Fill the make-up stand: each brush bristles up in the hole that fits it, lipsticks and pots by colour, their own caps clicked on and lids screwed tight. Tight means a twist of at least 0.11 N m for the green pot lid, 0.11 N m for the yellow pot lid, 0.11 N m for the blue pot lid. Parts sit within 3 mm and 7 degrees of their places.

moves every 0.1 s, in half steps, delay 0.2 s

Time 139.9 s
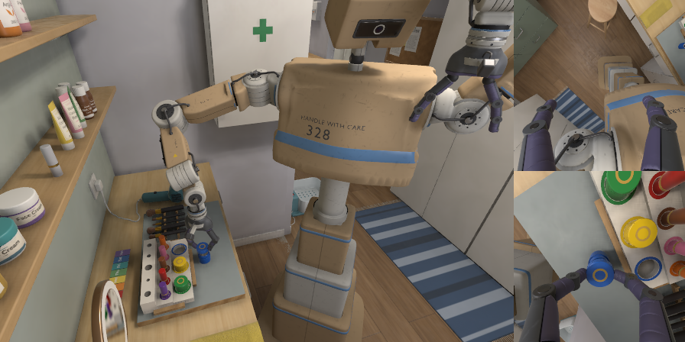C533 R451689417500600501402500518035t500475645i500527646e431585454 L604560390500600500407500536126t500575646i500426647e661502403

R502506502498494500500
R502510502498494500500
R502516502
R502520500
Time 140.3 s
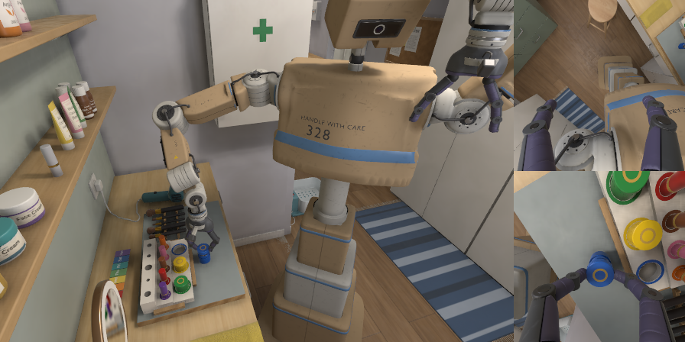C533 R452690417500600500401500514035t500475645i500527646e431586454 L604560390500600500407500536126t500575646i500426647e661502403

R502514500
R502504502
hold
hold
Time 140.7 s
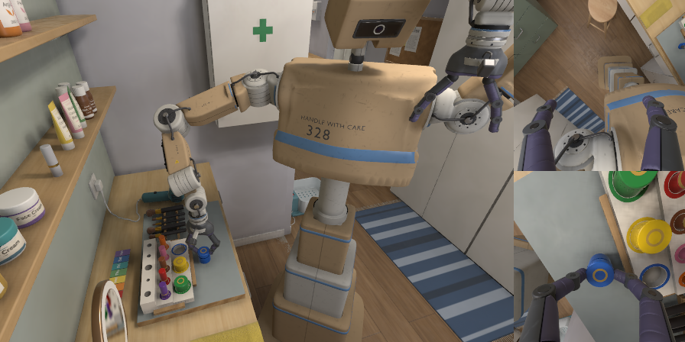C533 R452694417500600500401500513035t500475645i500527646e432588453 L604560390500600500407500536126t500575646i500426647e661502403

R502500502500508500500
R502502500500522500500
R502504500500550500500
R502504500500580500500
R500504502500602500500
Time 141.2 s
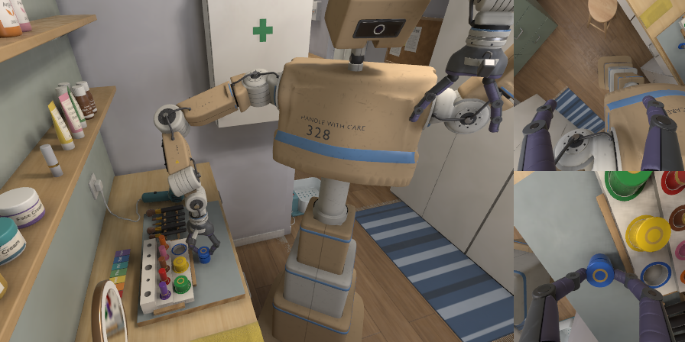C533 R452694417500600500402500520035t500475645i500527646e432588453 L604560390500600500407500536126t500575646i500426647e661502403

R500504502500608500500
R500504502500610500500
R500504502500610500500
R500504502500612500500
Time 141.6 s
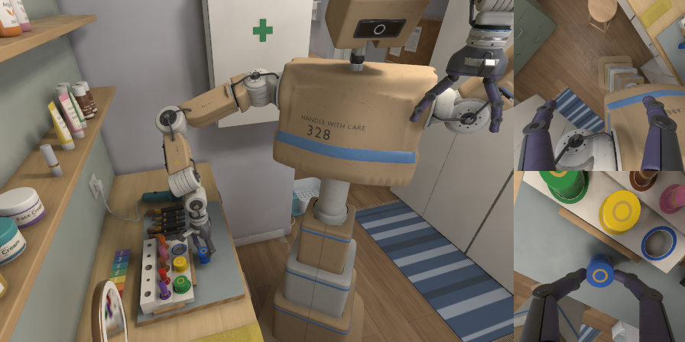C533 R452694416500600500434500575035t500475645i500527646e433591455 L604560390500600500407500536126t500575646i500426647e661502403

R500506502500610500500
R500506502500612500500
R500504502500610500500
R501504504500610500500
